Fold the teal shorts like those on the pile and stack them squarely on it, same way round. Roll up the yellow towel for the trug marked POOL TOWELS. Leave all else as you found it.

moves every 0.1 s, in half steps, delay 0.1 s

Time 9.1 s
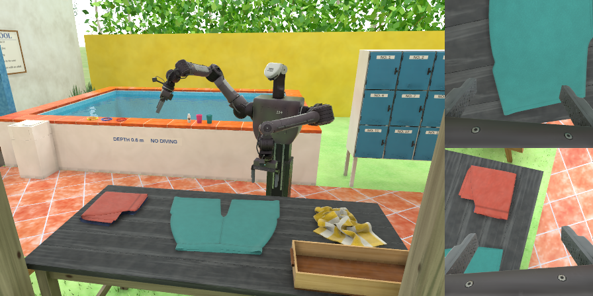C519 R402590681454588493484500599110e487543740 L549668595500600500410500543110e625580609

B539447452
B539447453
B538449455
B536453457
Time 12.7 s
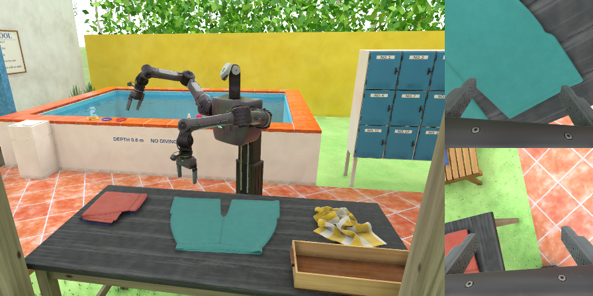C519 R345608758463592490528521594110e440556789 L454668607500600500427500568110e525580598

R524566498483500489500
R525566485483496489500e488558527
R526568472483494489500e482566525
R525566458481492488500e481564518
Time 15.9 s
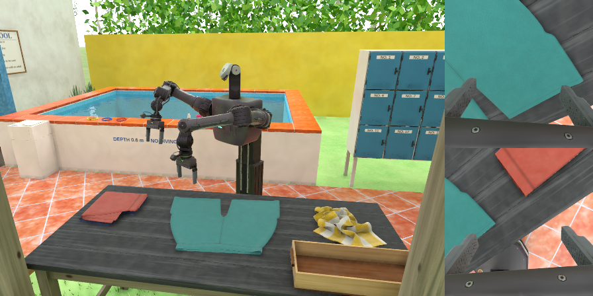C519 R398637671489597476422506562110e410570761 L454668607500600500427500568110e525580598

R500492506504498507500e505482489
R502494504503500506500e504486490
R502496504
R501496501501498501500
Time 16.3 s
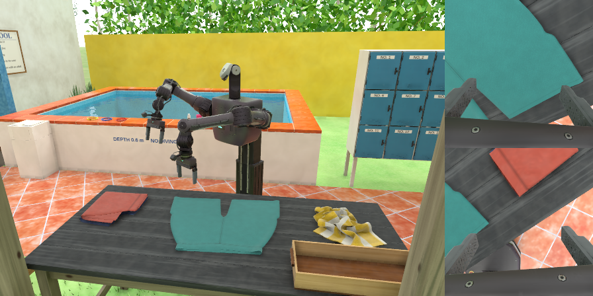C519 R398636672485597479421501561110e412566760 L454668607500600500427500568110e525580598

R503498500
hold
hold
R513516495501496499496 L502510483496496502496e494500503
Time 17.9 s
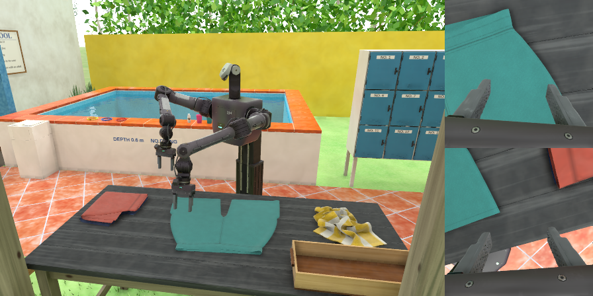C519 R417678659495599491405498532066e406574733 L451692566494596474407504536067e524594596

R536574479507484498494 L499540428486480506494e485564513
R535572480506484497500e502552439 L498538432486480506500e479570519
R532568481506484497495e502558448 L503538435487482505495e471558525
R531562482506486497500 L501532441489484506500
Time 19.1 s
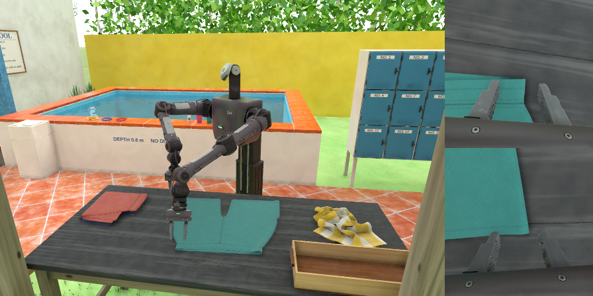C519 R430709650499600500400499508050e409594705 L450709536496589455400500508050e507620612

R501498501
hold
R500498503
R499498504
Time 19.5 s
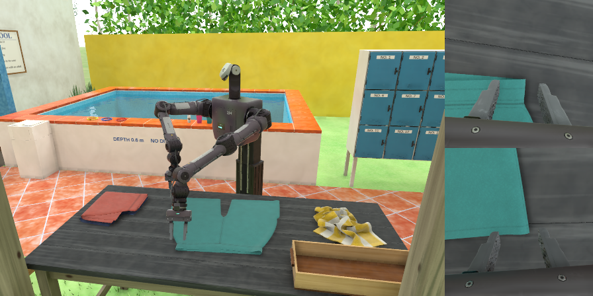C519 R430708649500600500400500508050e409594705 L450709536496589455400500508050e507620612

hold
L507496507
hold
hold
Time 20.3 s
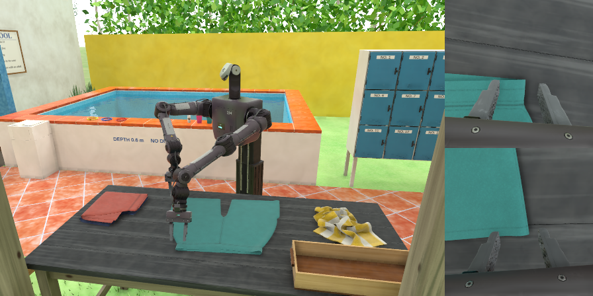C519 R430711650500600500400500508050e409595705 L450711536496589455400500508050e506621613

R504526501e507516487 L512522508e498520514
R503526500e508516486 L517524508e499522516
R503526500500500500500e504522490 L514522508e502522513
R506526503e504530496 L514520505499500499500e503520511
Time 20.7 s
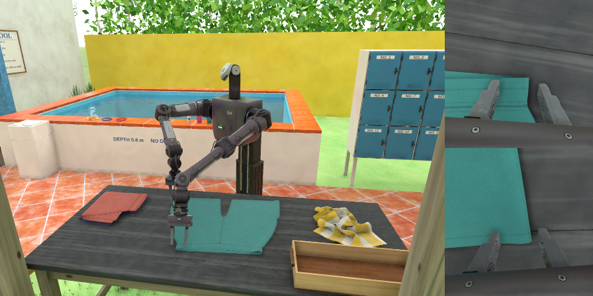C519 R431717649500600500400500508050e410598703 L451717536496589455400500508050e505625616

R504520501 L511516505
R504516501 L511512505e505516510
R503508500 L510508507e528500476
R501506501501500499500 Le529494475
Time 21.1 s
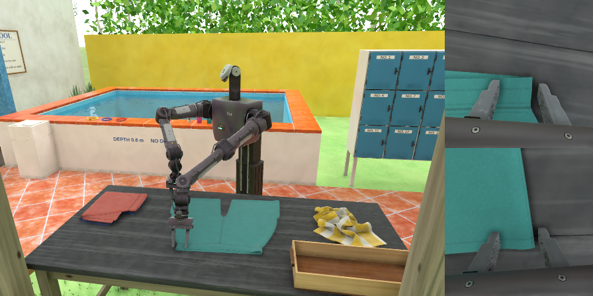C519 R431720650500600500400500508050e410603703 L451719536496589454400500508050e505628617

R501506501 Le529494472
Le529492472
L510508507501500501500
hold
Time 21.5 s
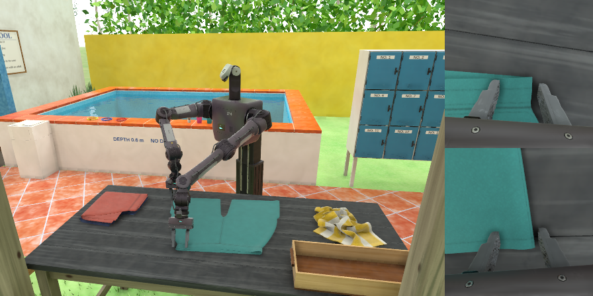C519 R431720650501600500400501508050e410603703 L451719536496589454400500508050e505629617

R501506501499500501495 L510508507501500501495
R501504501 L510506507
R501504501500500503490e501512501 L510504507503500500490
R504504501e499520501 L513504507
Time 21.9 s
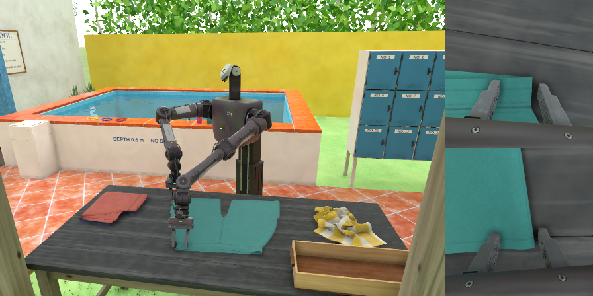C519 R431720650501600500400501508050e410603703 L452719536496588454400500508047e505628616

R506504500501500501485e500518503 L509504508501500501494
R501504501 L510504507
R503504503500500503492 L510504507501500501492e510496490
R504504501 L510502507e507500493
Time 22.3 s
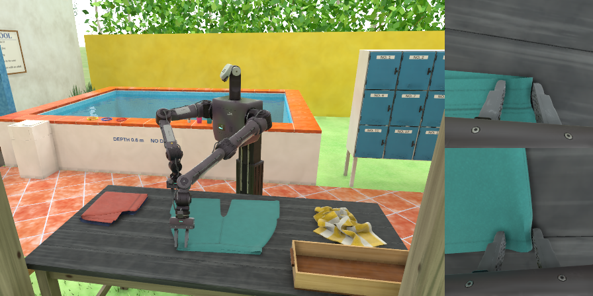C519 R433720649501600500400501508029e410606704 L453719536497589454400500508029e506627615

R503506503500500500495 L510504507501500501496e506508497
R506504503 L511504505e510504495
R504504504501502501495 L511504505500500500494e514502491
R506506503 L514504505e516502485
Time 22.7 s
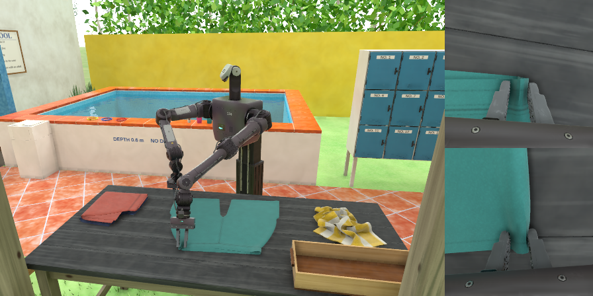C519 R433720649501600499400501508018e410606704 L454719536496589454400500508018e508626613

R506504503501500501494 L513504507501502501494e516502482
R507504504 L514504505e512502487
R506506503500500500493 L511504505500500500494e506506497
R507506504500500500493 L513502504500500500494e504506496
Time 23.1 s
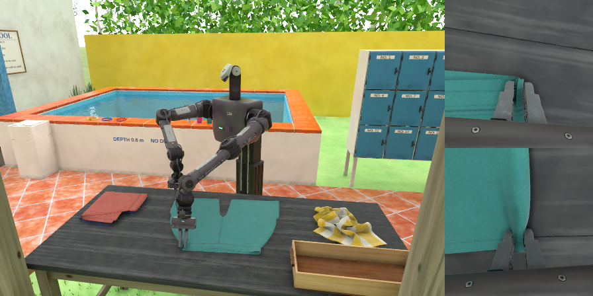C519 R434720649500600500400501508006e410606704 L455719536496589454400500508007e512624608

R506504503 L510504504e504506496
R509506503 L513504504e505506494
R510506504 L516502504e505506494
L514504502501500499490e503508503
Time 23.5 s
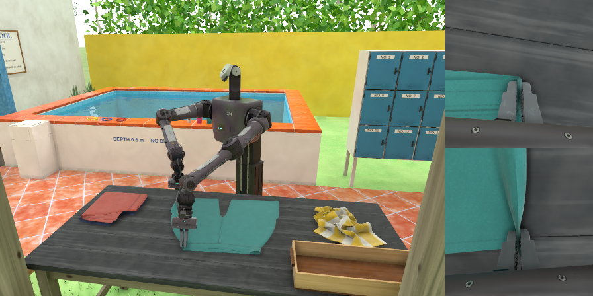C519 R435720649500600499400500509004e410606703 L455719536495589454400499508006e515624606

Le495508509
hold
hold
hold
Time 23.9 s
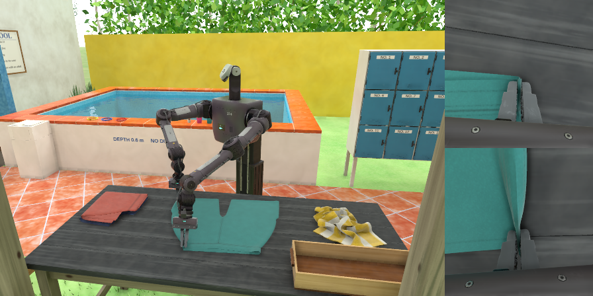C519 R435720649500600499400500509004e410606703 L456719536496589454400499508005e516624605

R506486503 L510496504499500499500e493498510
R509468503 L511488502497500500500
R511452500 L510480501494500500500
R516444504 L510472501493500502500
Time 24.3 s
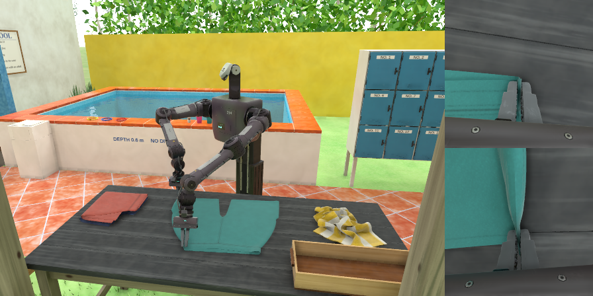C519 R436716649500600500400500508004e410604703 L457718536496588453400500508005e517622604

R518436501 L510468504493500502500
R521438501 L510470504493500502500
R527438501e505466494 L509470503494500500500e515494490
R533440500 L510470501494500500500
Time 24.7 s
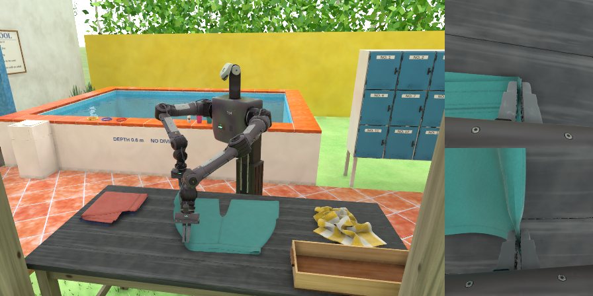C519 R441702649500600500400500509004e409597705 L458712536495585448400499509005e523618599

R540440499 L513470501
R545442498 L516472501
R549446497 L517474502
R554452498 L517474502
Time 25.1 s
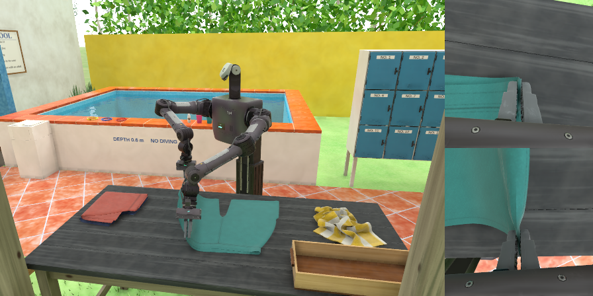C519 R450689648500600500400500509004e410590704 L461706536495584447400500509005e529615595

R554458498 L517476499
R551462498e522478474 L517480499
R547470500e523470475 L516484501
R540476499e523468478 L513486501
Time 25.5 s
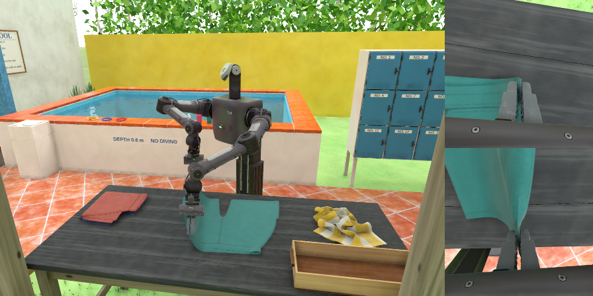C519 R461681647500600500400500509004e414586699 L464702536495584447400500509005e534612593

R524486501e515480487
Re508492494 L503496503
hold
hold
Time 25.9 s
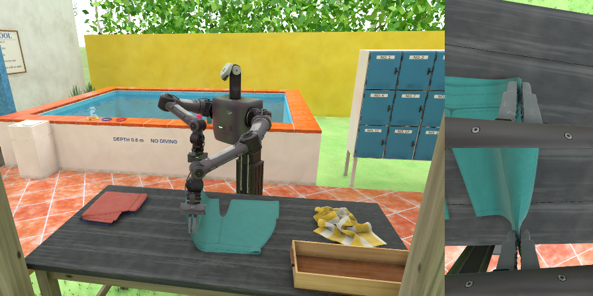C519 R465678646500600500400500509004e418581695 L466700535495585447400500509005e535611592

hold
hold
L502496504
hold
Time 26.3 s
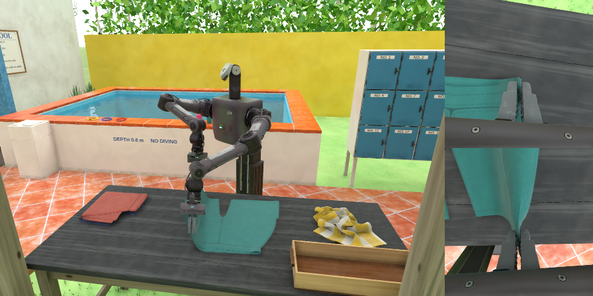C519 R465678646500600500400500509004e418581696 L466700536495585447400500509005e536611592

L502496504
hold
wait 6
B499502500
B494508500
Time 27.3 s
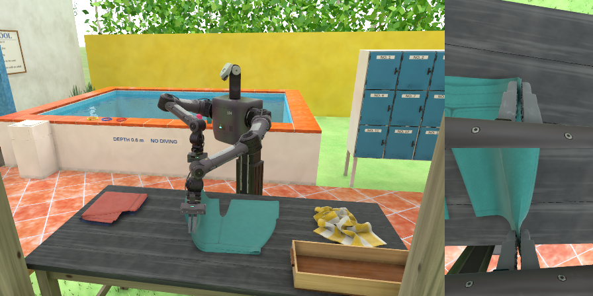C519 R465678646500600500400500509004e418581696 L466700536495585447400500509005e536611592

B486518500
R507498504 B478529500
B471538500
B466544500
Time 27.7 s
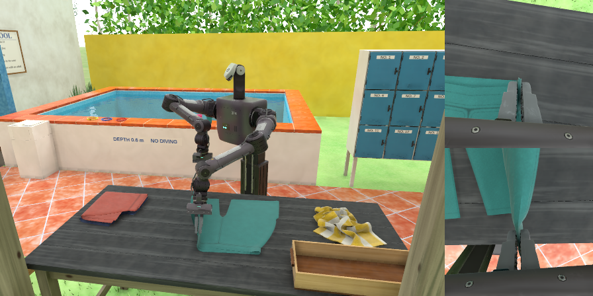C519 R476679646501600500400501509004e427581695 L476700535496584447400500509005e545611591

B463547500
B463548500
B465546500
R496500502 B468541500
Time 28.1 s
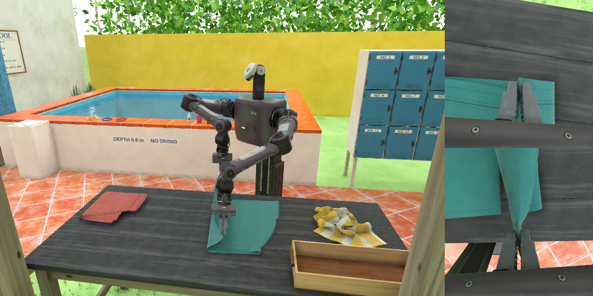C519 R504678643500600500400500509004e452581693 L504700532495584447400499509005e571611588

B473535500
B479527500
B487517500
hold
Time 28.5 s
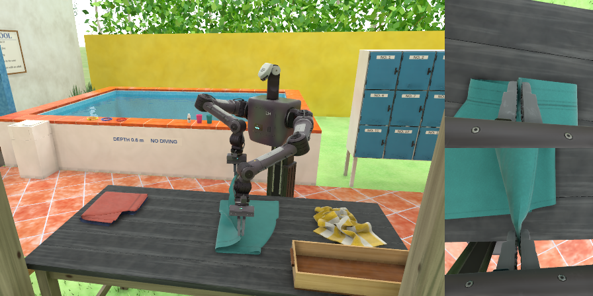C519 R522678641500600500400500509004e472581691 L522700531495585447400499509005e590611587

hold
hold
hold
hold
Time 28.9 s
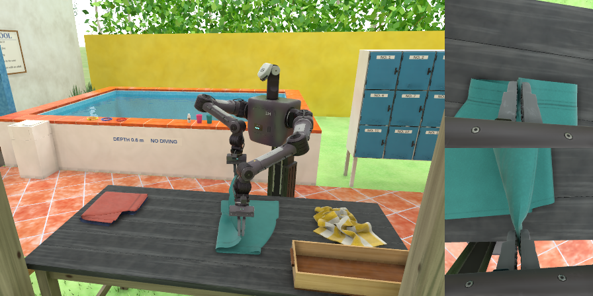C519 R520679641501600500400501509004e474581691 L521700531495585447400500509005e592611587

hold
hold
hold
hold
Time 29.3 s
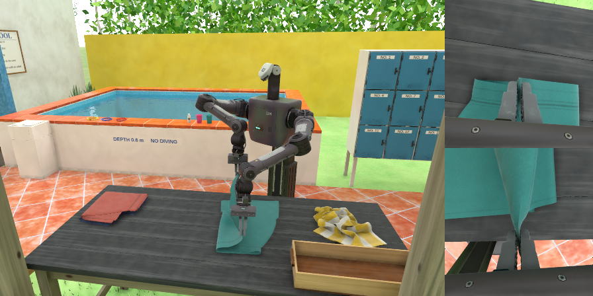C519 R522678641500600500400500508004e474581690 L523700530495585447400499509005e593611586

hold
hold
hold
hold
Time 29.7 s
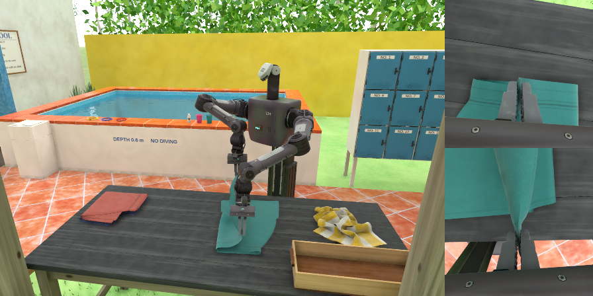C519 R522679641500600500400500509004e474581690 L522700531495585447400500509005e593611586

hold
hold
hold
L496496504 B499502500
L493496504 B498503500
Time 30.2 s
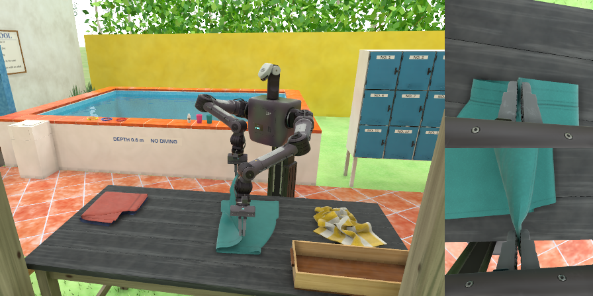C519 R522679641500600500400500509004e474581690 L522700530495585447400500509005e593611586

L490498505 B496505500
L487498505 B495507500
L482498508 B495509500
L480498506 B494509500
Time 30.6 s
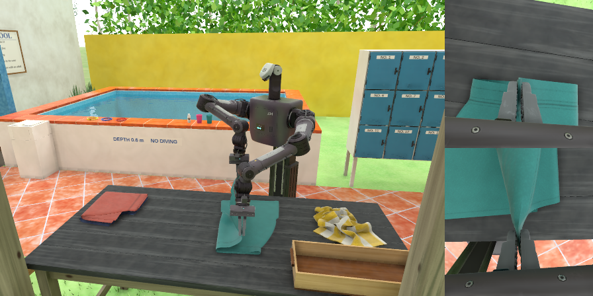C519 R525679641500600500400500509004e477581690 L522700531495584447400500509005e593611587

L476498505 B493510500
L472496507 B492511500
L472496509 B492512500
L473496508 B491513500
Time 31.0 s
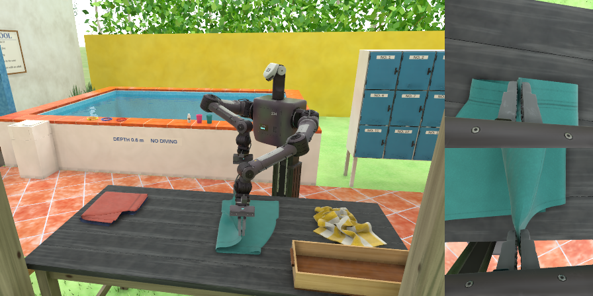C519 R530679640500600500400500509004e482581689 L522700531495585447400500509005e592612589

L472496507 B491513500
L471498508 B492513500
L471498508 B492513500
L472498507 B492512500
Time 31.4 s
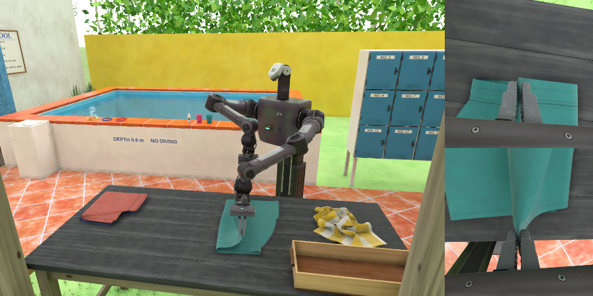C519 R537678639500600500400500509004e489581688 L522700531495585447400500509005e592614592

L476498508 B492511500
L478496509 B493510500
L480496509 B494509500
L483496506 B495508500
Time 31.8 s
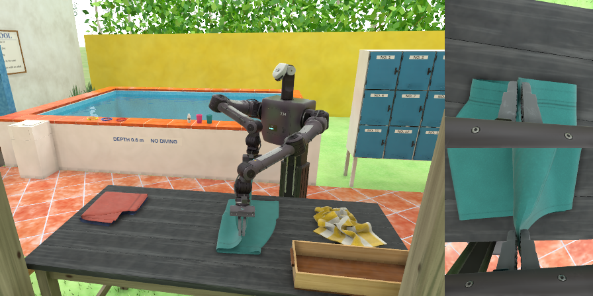C519 R543678638500600500400500509004e495581687 L522700531495585447400500509005e590615596

L486496506 B496507500
L492496506 B497505500
L497496506 B498503500
hold
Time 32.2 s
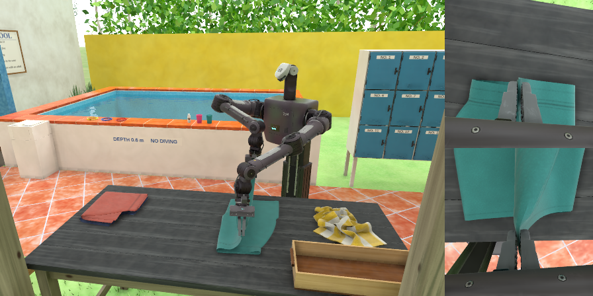C519 R546679637500600500400500509004e499581686 L522700530495585447400500509005e588616601

hold
hold
hold
hold
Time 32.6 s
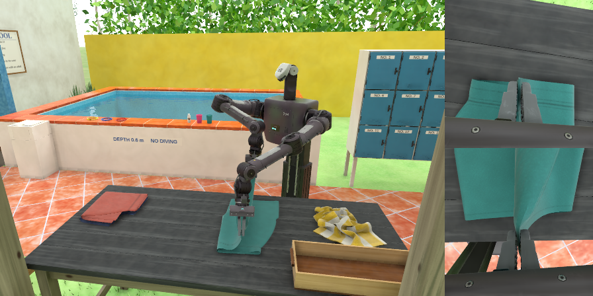C519 R546679637500600500400500509004e499581686 L522700530495585447400500509005e588616601

hold
R511506502500500503500 L510498504500500503500
R520514502 L516502504500500506500
R528520502500500506500 L518506501500500506500
R531522502500500506500 L518506501502500507500
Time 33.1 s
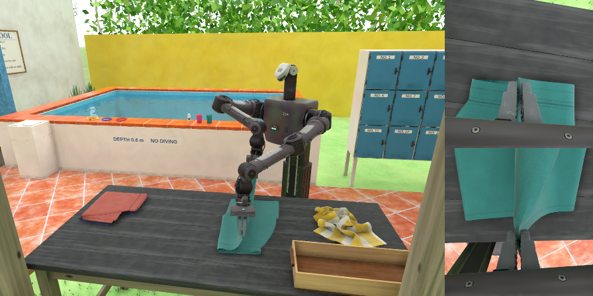C519 R548680638499600500400499509004e500582684 L523701531494584447400498509005e592616598

R533526503500500506500 L520508502500500508500
R533530503500500506500 L518510501500500508500
R533534503502500507500 L518512501500500508500
R533536503500500508500 L517512502502500510500
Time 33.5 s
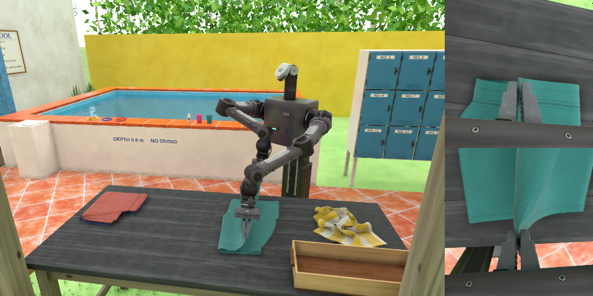C519 R555686637494600500401494509004e506585677 L526703530489584447401493509005e600616592

R533536503500498508500 L517514502502500510500
R533538503500498508500 L516514501502500510500
R530542503499500507500e540526469 L514516500500500511500
R527542503500500506500e540524472 L513516501500500511500e529518492
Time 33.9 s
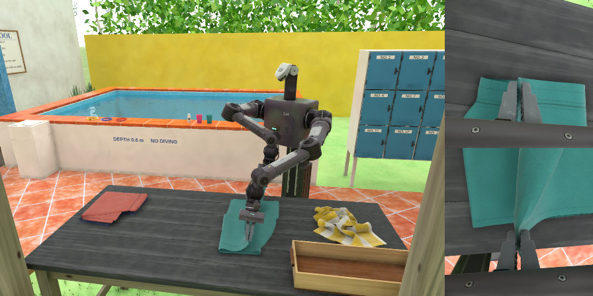C519 R562695637488599501401488508004e515591668 L530707530483584448401485508005e608618588

R524542503502500507500 L511516502500500511500e524524495
R521542504500500508500 L511516502500498511500
R520542502499500507500 L511516502500500508500
R517540502500500506500e528542488 L509514503500500508500
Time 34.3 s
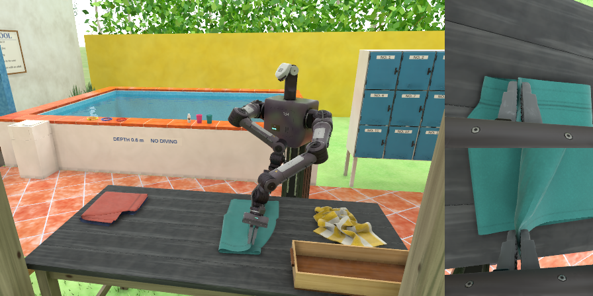C519 R568705637482598502402482508004e524597662 L533711529477583449403477508005e615621586

R516538504500500506500e525548491 L507516501500500508500
R513536504500500506500e522546494 L504514501500500508500
R511530502500500506500e520542497 L504512501499500507500
R509524503e513542501 L504510501500500506500
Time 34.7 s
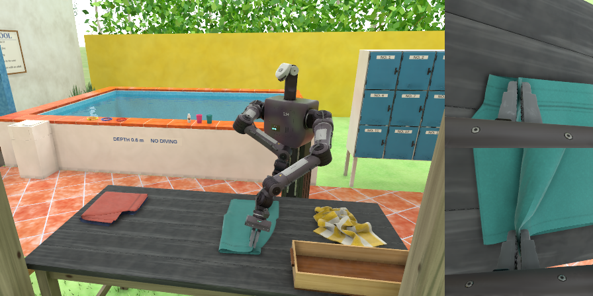C519 R571714637478597502403478508004e530607660 L534715529472581449404472508005e619623585

R504514504e502530504
R502504504500500500500e501510501
hold
hold
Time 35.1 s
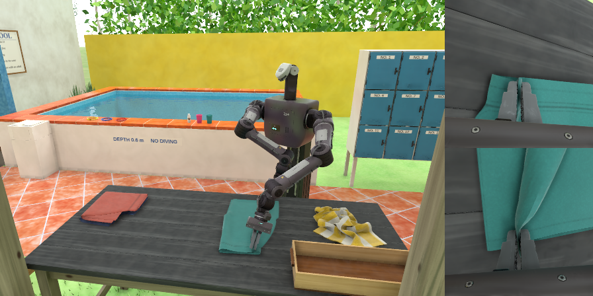C519 R572717637476597502403476508004e532612660 L534716529470581450405469508005e620624585

hold
L501498501
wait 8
R500500503500500500516 L500498503499500501515
hold
hold
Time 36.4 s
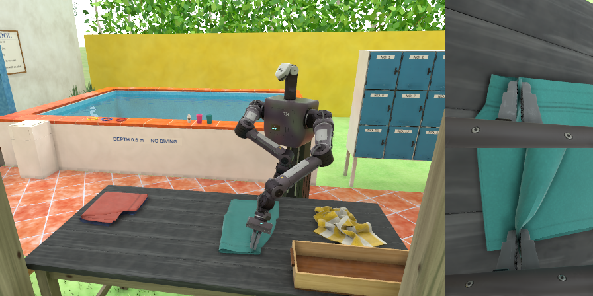C519 R572717637476597502403476508004e532612660 L534717529469581449405469508005e620624585

hold
hold
hold
hold
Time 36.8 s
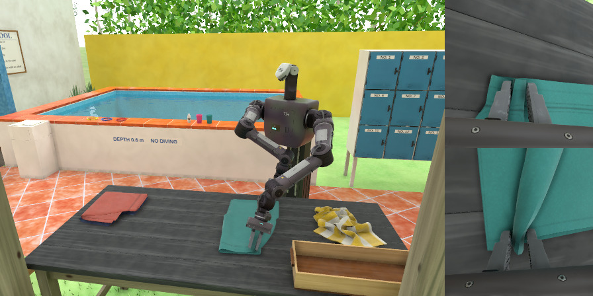C519 R572718637476597502403476508020e532612660 L534717529469580449405469508020e620624585

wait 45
R503498503499500499506 L503496503500500497506
R510496501500500494500 L510494501500500492500
R518492501500500489515 L516492501498500487514
R524492501498500484500 L521492501498500482500
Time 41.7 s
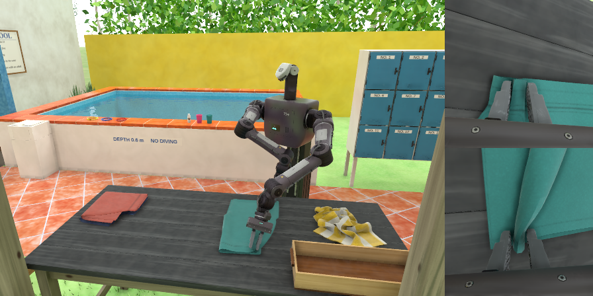C519 R574717637479598502403479508020e532612660 L536716529473582449404473508020e620624585

R527492501498500482522 L527492501498500479525
R533492500498500482500 L531492502498500479500
R535492500499500483512 L537492502498500479518
R537492502498500484500 L537490502498498479500
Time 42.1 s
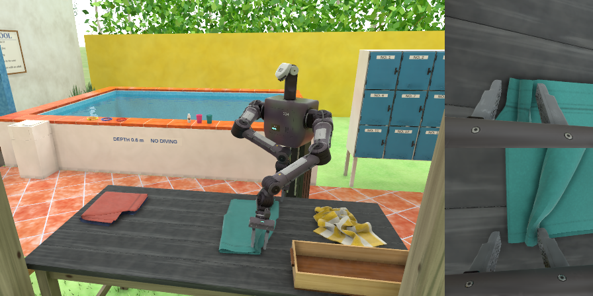C519 R580715637492600501401492508055e527613662 L542715528485584448401488509052e618622585

R533488500498500487500e488510507 L535488503498498479500
R524478501500500492500e494504503 L527480509498500487500
R516466501e497494500 L520472513
R510462501e500486497 L516466515
